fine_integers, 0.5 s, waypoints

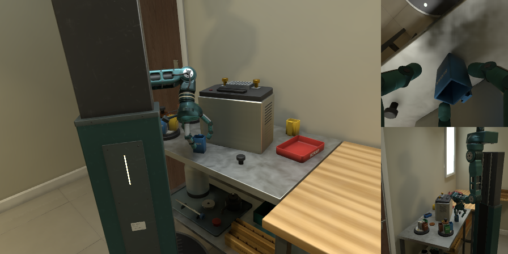R 39 -245 58, 0 -21 -98, 87 -48 10, 70, tips 0 -43 152, 38 22 152, -37 21 152. Base. Camera -878 -137 470, 93 -9 -36, -12 -99 -9
3870,-24466,5837,25530,14956,-1553,7032,0,-4348,15204,3815,2202,15201,-3710,2142,15202,0,0,0

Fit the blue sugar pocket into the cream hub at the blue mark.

3866,-24489,5395,25527,14943,-1567,5909,0,-3598,15204,3165,1802,15201,-3060,1792,15202,-26,0,1
